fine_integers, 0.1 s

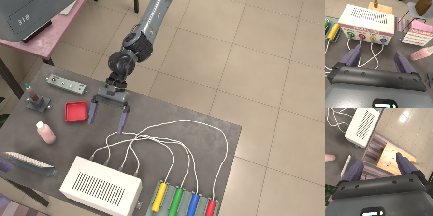R 344 -396 1025, 47 14 -87, 78 -53 34, 94. L 345 -77 850, 28 -75 -60, -94 -35 0, 94. Base. Camera 772 -318 1833, -29 37 -88, 77 64 2
34410,-39572,102522,25452,14510,7548,9400,34475,-7712,85041,20019,-13881,9973,9400,0,0,0

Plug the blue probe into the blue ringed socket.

done
